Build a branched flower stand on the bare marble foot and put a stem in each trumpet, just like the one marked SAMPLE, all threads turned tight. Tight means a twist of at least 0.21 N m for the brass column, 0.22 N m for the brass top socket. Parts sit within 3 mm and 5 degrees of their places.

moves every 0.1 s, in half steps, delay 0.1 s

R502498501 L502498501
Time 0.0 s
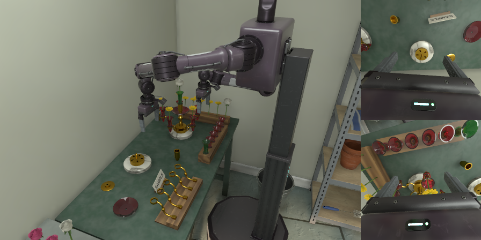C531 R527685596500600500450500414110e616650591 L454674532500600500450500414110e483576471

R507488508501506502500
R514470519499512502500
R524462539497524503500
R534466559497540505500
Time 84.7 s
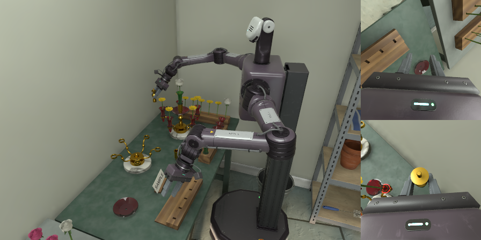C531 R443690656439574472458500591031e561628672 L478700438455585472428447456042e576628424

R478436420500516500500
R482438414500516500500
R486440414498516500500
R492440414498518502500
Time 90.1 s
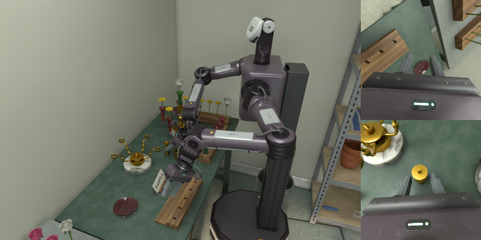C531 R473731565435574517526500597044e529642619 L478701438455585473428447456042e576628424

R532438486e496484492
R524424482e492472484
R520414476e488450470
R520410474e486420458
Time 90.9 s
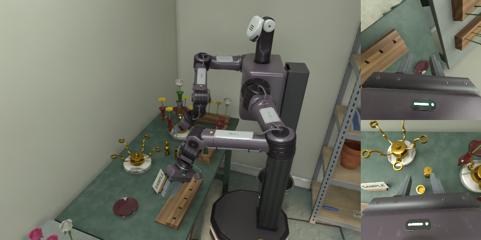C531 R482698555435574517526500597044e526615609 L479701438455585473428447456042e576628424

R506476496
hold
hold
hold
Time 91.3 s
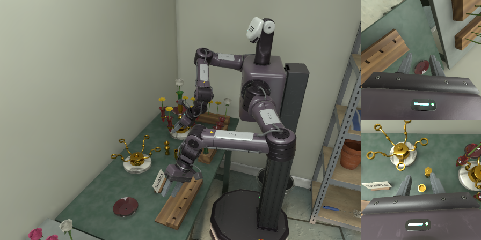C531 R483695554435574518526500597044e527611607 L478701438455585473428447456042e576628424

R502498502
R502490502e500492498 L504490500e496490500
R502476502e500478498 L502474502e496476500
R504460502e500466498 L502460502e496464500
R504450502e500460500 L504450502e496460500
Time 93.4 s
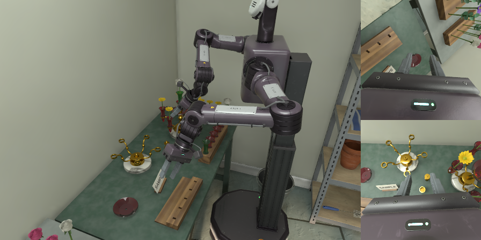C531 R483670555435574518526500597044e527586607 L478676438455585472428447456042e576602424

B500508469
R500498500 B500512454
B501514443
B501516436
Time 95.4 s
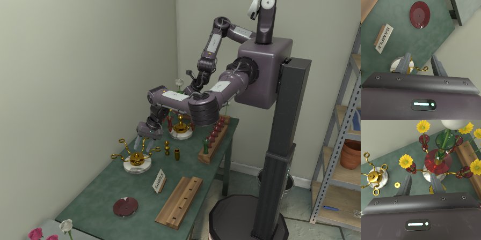C531 R501671600452581535566507575044e557571630 L448683496458590489415457471050e509600440

R575502568482516492500e567490582 L531536589509482484500
R573504571483516494500e577510593 L533536588509482484500
R574506573483516494500 L534534590508484486500
R574504573485514493500 L532534592508484486500
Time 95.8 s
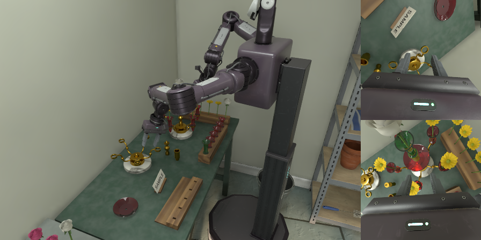C531 R517672616461587529575513564044e574570650 L455692516470595490415469458050e493599457

R573506571485514493500 L532536591509482484500
R575508568484516491500 L531534589509482484500
R572508567484518491500 L532534591510484486500
R571512570486518492500e618544541 L532536591508484486500e470518586
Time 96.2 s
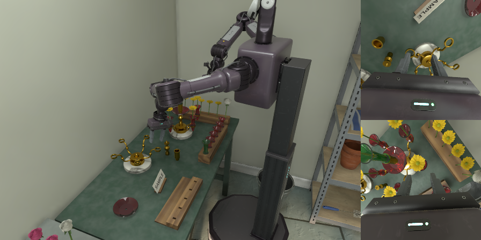C531 R531674629468592522582515555044e593573661 L460699534481598492418480446050e485602470

R573522569488516490500e614562532 L532536591508484486500e479520587
R571530570489516489500e603560519 L530532591510484486500e485524580
R570536568490518491500 L530534587510484486500
R569538564490518491500e585548498 L525534578508486486500
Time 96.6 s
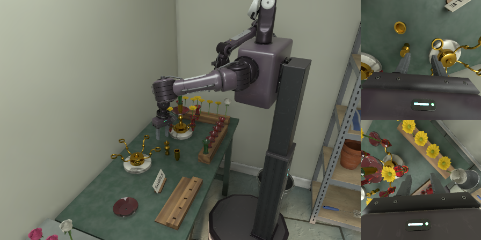C531 R548681647478596516591513540044e624587668 L468709557495600497425494434050e479608492

R566536563489518489500 L518536555505490490500
R567538565489516489500 L511536530504494494500
R566538563490516491500 L505534513504496499500
R567536560492518490500 L503530503
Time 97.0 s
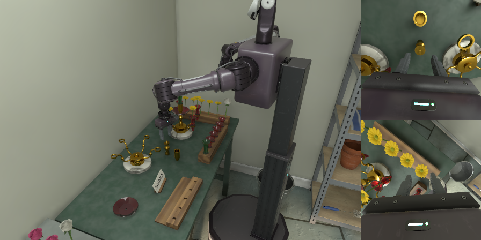C531 R563690662488599510596509527044e641595665 L470717566500600500429500429050e480614500

R566536563491518488500 L502516499
R566536563489516489500
R563534560490516491500
R556530554493514492500 L501500497
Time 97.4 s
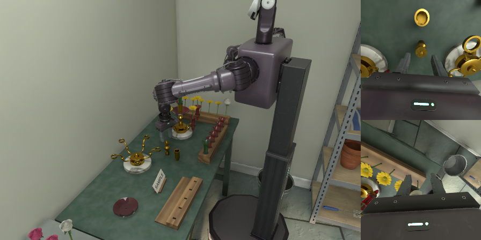C531 R578698676496600503599503514044e647599663 L470719566500600500429500429050e480615501

R543522540495510493500
R531514525496508495500
R514506510
R504500500
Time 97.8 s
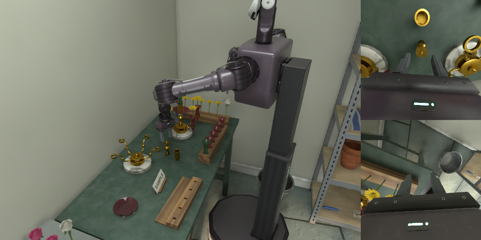C531 R585702683500600500600500508044e648599662 L470719566500600500429500429050e480615501

hold
hold
L501498497
hold
R498498494 L500498496
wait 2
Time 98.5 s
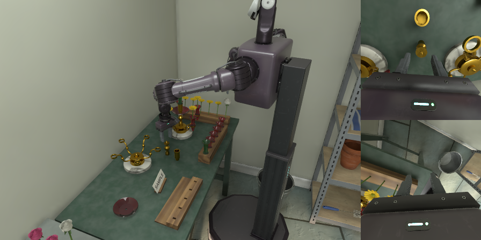C531 R584702683500600500600500508044e648599662 L470719566500600500429500429050e480615501

hold
L499520496
L499542496
L501554497
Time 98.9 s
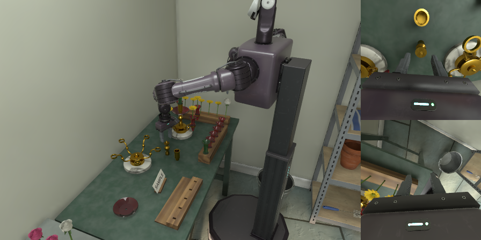C531 R584702682500600500600500508044e648599662 L470722565500600500429500429050e481617502

L501554497
L502548495e507518523
L501538497e506516521
L499520498
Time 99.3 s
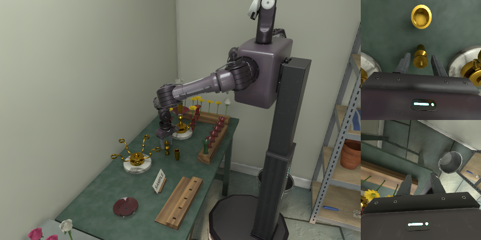C531 R584702683500600500600500508044e648599662 L470733565500600500429500429050e482621505

hold
hold
L501498497500500500474
hold
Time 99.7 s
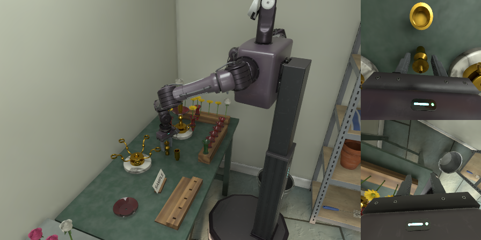C531 R584702682500600500600500508044e648599662 L470735565500600500429500429050e482623506

hold
hold
hold
hold
hold
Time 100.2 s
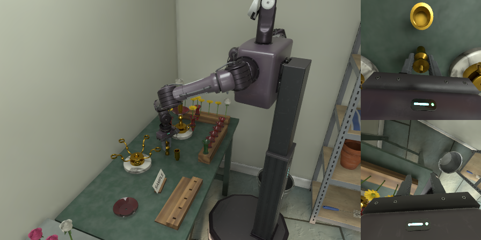C531 R584702683500600500600500508044e648599662 L470735566500600500429500429032e482623506

hold
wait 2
L493480494500498500500
L485458489500494500500
L464442479500486500500
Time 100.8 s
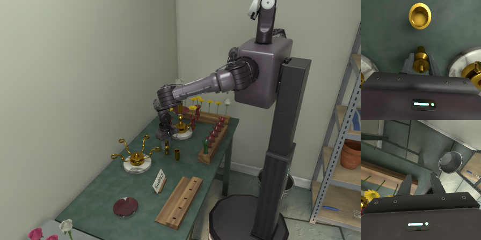C531 R584702683500600500600500508044e648599662 L469731565500600500431500428032e482621504

L442436466500480500500
L431434459502476499500
L428436456500474500500
L426438457500472500500e494468485
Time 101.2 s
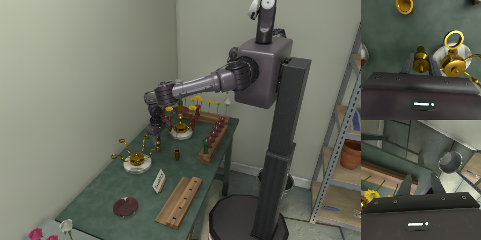C531 R584702682500600500600500508044e648599662 L456719558500600500442500418032e480616497

L424442458500472500500e496470491
L419452455501472502500e497480497
L418468452500470500500e499490509
L431488458500474500500
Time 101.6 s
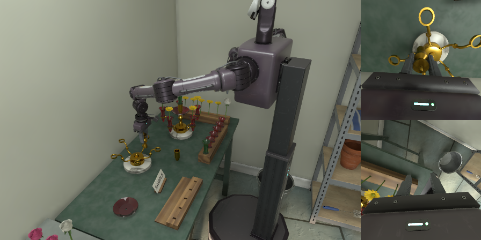C531 R584702682500600500600500508044e648599662 L438708548500600500462500408032e479609494

L448506468499480503500
L471520481499490503500
L491524493500496500500
L501516497
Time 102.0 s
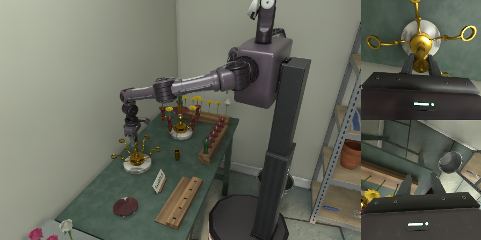C531 R584702682500600500600500508044e648599662 L428711542500600500474500404032e479611497

hold
hold
hold
L501502497
L501508497
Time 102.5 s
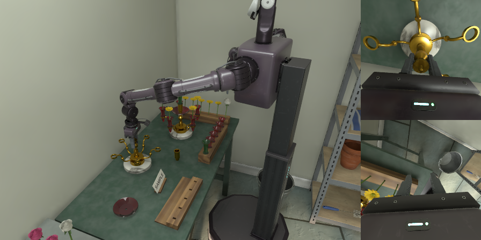C531 R584702682500600500600500508044e648599662 L428713543500600500474500403032e480612498

L504510499
L504508499
L502506499
L502504499
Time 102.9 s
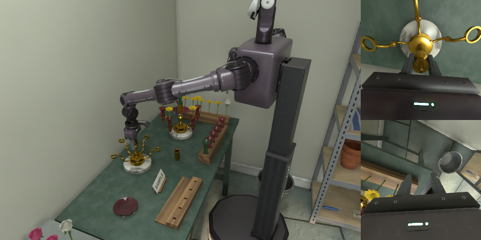C531 R584702682500600500600500508044e648599662 L428716543500600500474500403032e480614500

L501500497
hold
hold
L501500497501544502500
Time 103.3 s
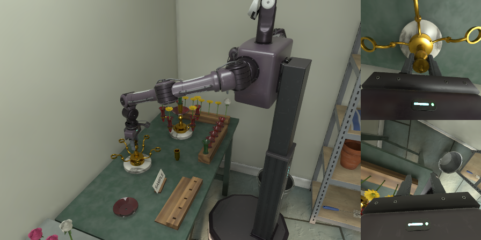C531 R584702682500600500600500508044e647599662 L428716543500600500474500403032e480614500

L501500497501586502500
L501500497500600500500e497480516
L501500497500600500500
L501500497500600500500
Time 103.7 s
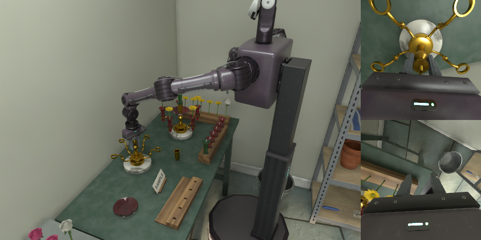C531 R584702682500600500600500508044e648599662 L428716543500600500417500444032e479610502

L501500497500600500500
L501500497500600500500
L500500496500600500500
L499500496500600500500e500500511
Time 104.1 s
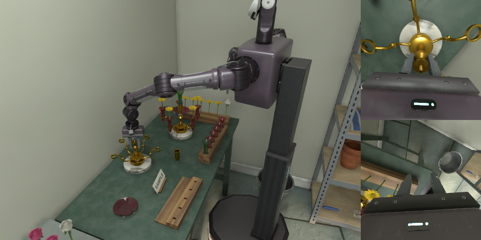C531 R584702682500600500600500508044e647599662 L429716543500600500402500518032e479606503

L499500496500600500500
L499500496500600500500e501504508
L499500496500600500500e500508506
L499500496500600500500e499508509
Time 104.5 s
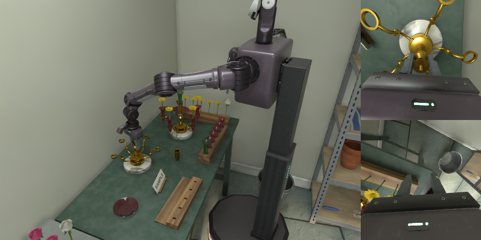C531 R584702682500600500600500508044e647599663 L429716543500600500442500582032e479606502

L499500496500600500500e500508511
Re494502502 L497500497500600500500
L497500499500600500500e500502511
L497500499500600500500e498508511
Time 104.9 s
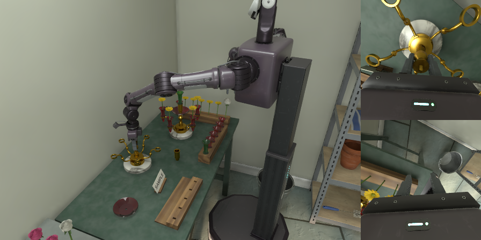C531 R585702682500600500600500508044e647599663 L429716543500600500516500599032e479606502

L497500499500600500500e500506511
L497500499500600500500e498510511
L497500499498600501500
L497500499498600501500e500506513
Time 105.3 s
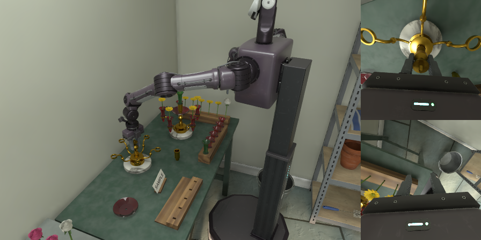C531 R584702682500600500600500508044e647599663 L429716542500600500581500559032e479606502

L497500499498600501500
L498500501498600501500e499508515
L498500501498600501500
L500500500498600501500
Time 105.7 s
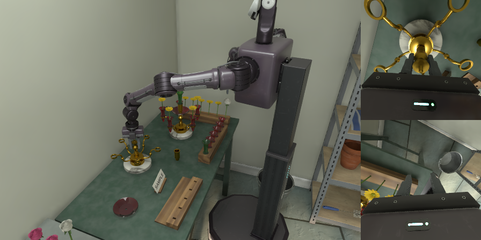C531 R584702682500600500600500508044e647599663 L428716542500600500599500486032e479606503

L500500500498594501500
L500500500498558501500
hold
L500500500500502500500
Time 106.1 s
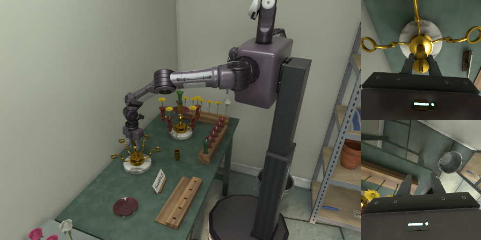C531 R584702682500600500600500508044e647599663 L428716542500600500583500444032e478603504

hold
hold
L500502500500500500512
hold
hold
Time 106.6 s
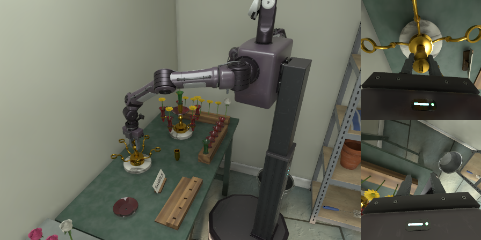C531 R584702682500600500600500508044e647599663 L428716542500600500582500443032e479604504

hold
hold
hold
L503498497500490500500
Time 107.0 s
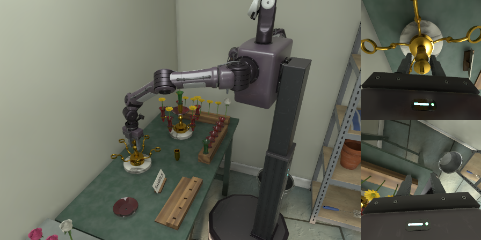C531 R584702683500600500600500508044e648599662 L428717543500600500582500443044e479604505

L503496497500452500500
L503498497500412500500
L501500497501394502500
L503500497500392500500
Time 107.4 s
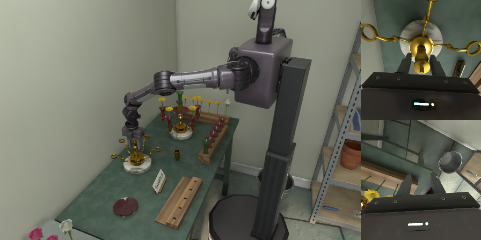C531 R584702682500600500600500508044e648599662 L428716543500600500599500486044e479607503

L501498497500392500500
L501498497500392500500
L503498497500392500500
L503498497500392500500
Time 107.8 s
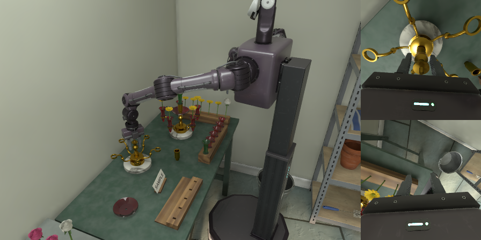C531 R584702682500600500600500508044e648599662 L428716543500600500577500564044e479612501

L504500499500392500500
L501500497500394500500
L503498497500394500500
L503498497500392500500
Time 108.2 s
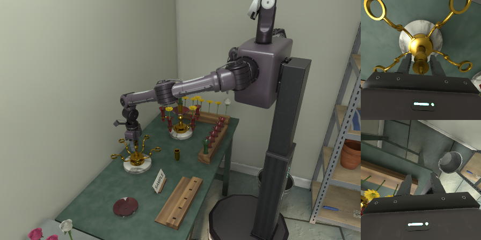C531 R584702682500600500600500508044e648599662 L428716543500600500504500600044e480616499

L502498499501392502500
L504498499500392500500
L503500497500392500500
L504500499500394500500
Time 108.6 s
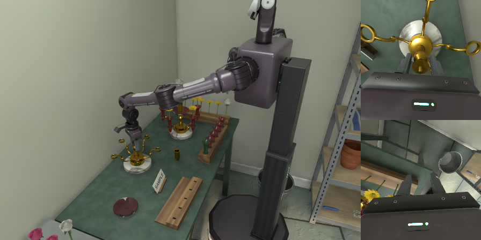C531 R584702682500600500600500508044e648599662 L428716543500600500428500570044e481620498

L502498499500392500500
L503498497500392500500
L503498497500392500500
L503498497500392500500
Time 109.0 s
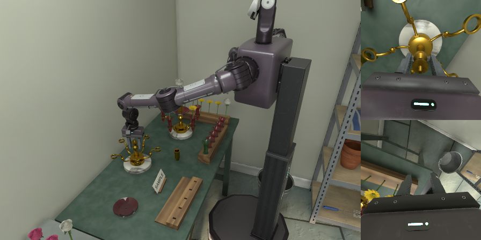C531 R584702682500600500600500508044e648599662 L428716543500600500400500494044e483624498

L504500499500392500500
L502500499500392500500
L503498497500392500500
L503498497500392500500e504504505
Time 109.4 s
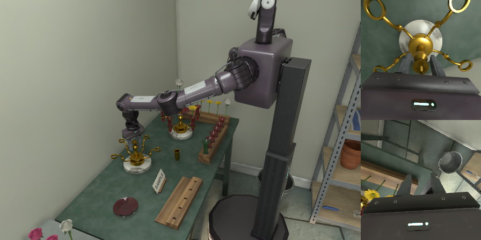C531 R584702682500600500600500508044e648599662 L428716543500600500430500429044e484626499

L504498499500394500500
L502496499501400502500
L504500499500438500500
L501500497500480500500
